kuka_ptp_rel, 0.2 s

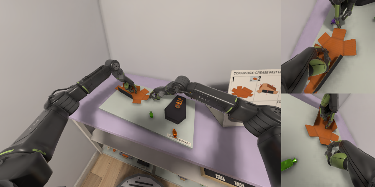R joints 79 31 -82 92 -110 56 -159, 549 -36 33, 0 3 -100, 74 67 2, 0, tips 33 78 95, 27 103 124, 5 41 64, -10 38 59, -22 37 54. L joints 74 29 -60 64 79 -80 -23, 599 174 39, -14 15 -98, -59 78 21, 0, tips 32 -78 94, 28 -109 121, 6 -40 63, -10 -37 59, -22 -37 55. Torso joints 286. Base. Head 8 41. Camera 104 11 483, 74 10 -66, 14 -99 0

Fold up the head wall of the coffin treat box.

R: PTP_REL {A1 1.86, A2 -2.32, A3 0.27, A4 -1.94, A5 1.24, A6 2.41, A7 0.26}
R: SET_index({index_x 1.6, index_y 2.4, index_z -1.0})
L: PTP_REL {A1 0.00, A2 -0.02, A3 0.00, A4 -0.06, A5 0.01, A6 0.00, A7 -0.04}
